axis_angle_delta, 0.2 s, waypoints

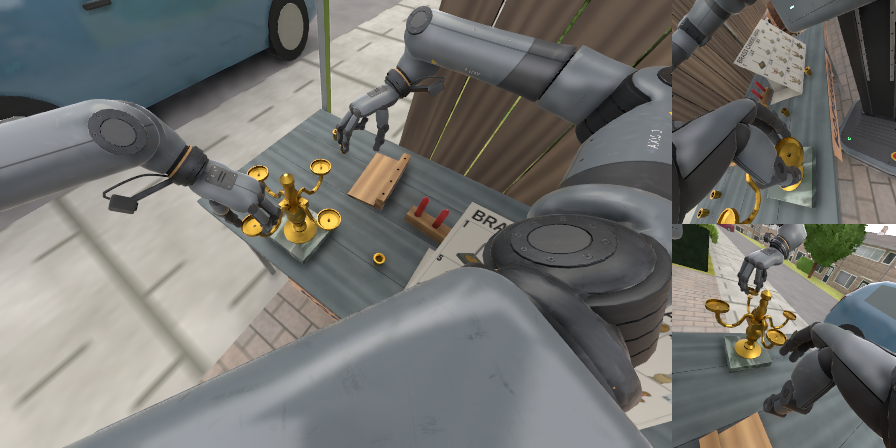R 513 -264 208, -20 23 -95, 23 96 19, 67, tips 17 5 124, 27 88 125, 6 89 125, -13 40 67. L 389 36 206, 0 -3 -100, 50 87 -3, 44, tips 16 -12 124, 26 -72 125, 6 -73 125, -14 -42 56. Base. Head -23 59. Camera 113 -26 591, 47 -20 -86, -39 -92 0

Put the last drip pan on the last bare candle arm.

right position: 0.0 0.0 0.0; gripper: 6.7; thumb: 0.0 0.0 0.0; index: 0.0 0.0 0.0; middle: 0.0 -0.1 0.0; ring: 0.0 0.0 0.0
left position: 0.0 0.0 -0.7; rotation: -0.89 0.30 0.35 0.1; gripper: 2.9; thumb: 0.1 -1.2 -0.1; index: -0.1 0.6 -0.1; middle: 0.0 0.7 -0.2; ring: 0.0 0.1 0.1
